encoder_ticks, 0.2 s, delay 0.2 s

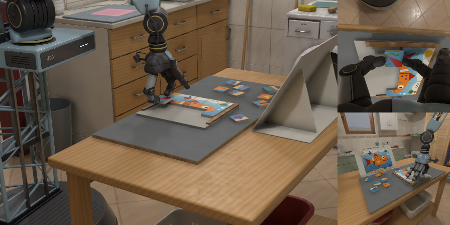R joints 18 33 25 129 -23 22 -58, 556 56 51, 1 8 -100, 12 99 8, 39, tips 0 -32 158, 30 118 163, 0 30 160, -30 118 163. Torso joints 493. Camera 1407 -1544 667, -43 83 -35, 89 45 -3
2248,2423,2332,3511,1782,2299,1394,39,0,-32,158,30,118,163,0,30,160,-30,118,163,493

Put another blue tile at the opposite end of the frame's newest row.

2252,2427,2333,3511,1783,2295,1392,24,0,-31,157,30,118,163,0,27,159,-30,119,162,493
